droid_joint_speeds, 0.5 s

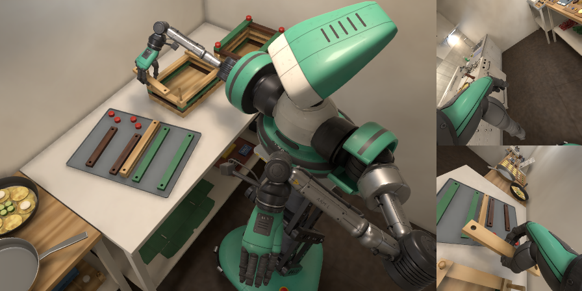R joints -35 41 85 81 77 -96 -60, 114 -707 202, 1 -1 -100, 100 6 1, 26, tips 15 25 124, 24 66 126, 7 66 125, -10 43 56, -22 42 51. L joints 107 53 -71 121 75 -115 87, 409 198 450, 0 1 -100, -87 -50 0, 96, tips 15 12 123, 21 -106 124, 4 -106 125, -13 -107 122, -28 -104 102. Torso joints 388. Base. Camera 674 420 1244, -40 -49 -77, -76 65 -3

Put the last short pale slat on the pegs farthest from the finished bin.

[-0.07, -0.01, 0.10, -0.09, 0.07, -0.15, -0.28, 0.89, 0.000, 0.002, -0.001, 0.000, 0.000, -0.001, 0.000, 0.000, 0.000, 0.000, 0.000, 0.000, 0.000, 0.000, 0.000, 0.00, 0.00, 0.00, 0.00, 0.00, 0.00, 0.00, 0.00, 0.000, 0.000, 0.000, 0.000, 0.000, 0.000, 0.000, 0.000, 0.000, 0.000, 0.000, 0.000, 0.000, 0.000, 0.000, 0.000, 0.000, 0.000, 0.000]
